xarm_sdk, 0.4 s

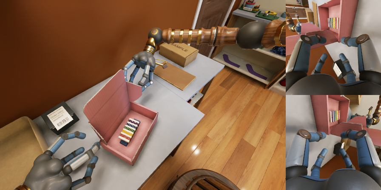R 732 -78 141, -22 82 -53, 58 55 60, 72, tips 0 -46 179, 46 0 179, 0 46 179, -46 0 179. L 631 258 140, 22 -82 -53, -78 18 -60, 72, tips 0 46 179, 45 0 179, 0 -46 179, -45 0 178. Base. Camera 379 229 623, 44 -46 -77, -73 -68 -1
right.set_servo_cartesian([731.5, -77.9, 140.5, 131.4, -36.9, 167.3])
right.set_gripper_position(313)
right.move_thumb(0.0, -45.9, 178.9)
right.move_index(45.5, 0.0, 178.8)
right.move_middle(-0.1, 45.8, 178.6)
right.move_ring(-45.7, 0.0, 178.5)
left.set_servo_cartesian([630.6, 258.2, 140.1, -131.3, -37.0, -137.1])
left.set_gripper_position(315)
left.move_thumb(0.0, 45.9, 178.8)
left.move_index(45.3, 0.4, 178.8)
left.move_middle(0.2, -46.1, 178.7)
left.move_ring(-45.3, 0.1, 178.4)
base.move(0.0, 0.0, 0.0)

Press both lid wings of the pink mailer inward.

right.set_servo_cartesian([711.2, -61.8, 140.8, 131.3, -36.9, 167.4])
right.move_thumb(0.0, -45.8, 179.0)
right.move_index(45.9, 0.0, 178.9)
right.move_middle(-0.1, 45.4, 178.4)
right.move_ring(-45.4, 0.0, 178.4)
left.set_servo_cartesian([630.1, 242.0, 140.1, -131.4, -37.0, -137.1])
left.move_thumb(0.0, 46.0, 178.1)
left.move_index(45.4, 0.4, 178.7)
left.move_middle(0.2, -46.2, 178.6)
left.move_ring(-45.4, 0.1, 178.4)
base.move(0.1, 0.0, 0.0)
